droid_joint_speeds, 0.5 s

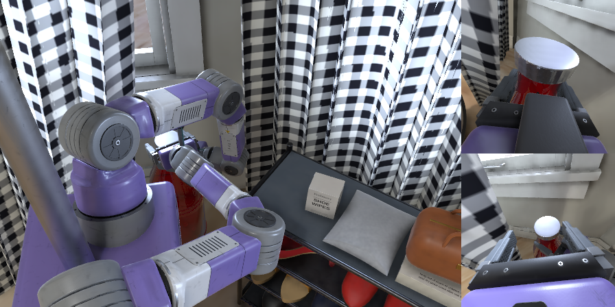R joints -16 118 55 85 35 -11 34, 137 448 596, -28 87 -40, 95 32 3, 94. L joints 39 87 -18 73 115 -79 -5, 130 525 472, -86 47 -20, 47 88 5, 81. Torso joints 21. Camera 176 -470 1479, 10 69 -72, 99 -16 -1

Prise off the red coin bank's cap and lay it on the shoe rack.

[-0.29, -0.05, -0.05, -0.27, 0.17, 0.07, 0.06, 0.00, 0.00, 0.00, 0.00, 0.00, 0.00, 0.00, 0.00, 0.24, 0.000]
